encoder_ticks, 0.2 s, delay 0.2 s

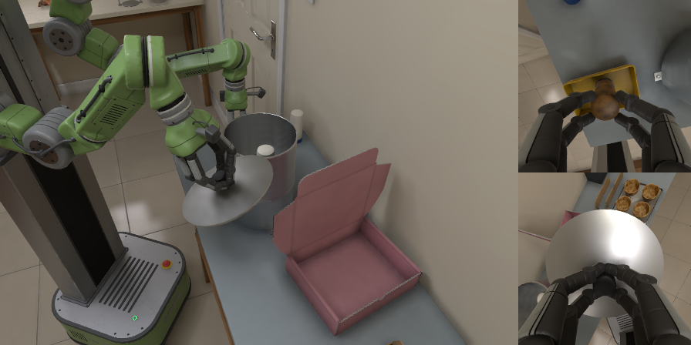R joints -3 -1 73 64 123 145 -120, 592 -168 365, 42 3 -91, -37 -91 -20, 0, tips 20 -5 144, 18 6 145, -18 5 145, -18 -6 145. L joints 16 -29 73 59 46 -129 142, 435 302 122, 0 0 -100, 37 -93 0, 26, tips 19 22 145, 18 -20 145, -18 -21 145, -18 23 145. Torso joints 797. Base. Camera 832 -648 881, -24 69 -68, 95 32 -1
2010,2033,2882,2780,3443,3693,685,0,20,-5,144,18,6,145,-18,5,145,-18,-6,145,2235,1724,2875,2718,2576,578,3662,26,19,22,145,18,-20,145,-18,-21,145,-18,23,145,797,0,0,2048

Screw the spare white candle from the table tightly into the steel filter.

2010,2032,2884,2779,3442,3694,685,0,19,16,131,18,-27,122,-18,-28,122,-18,29,121,2244,1751,2910,2696,2624,507,3572,57,18,37,147,18,-37,147,-18,-37,147,-18,37,147,797,0,0,2048
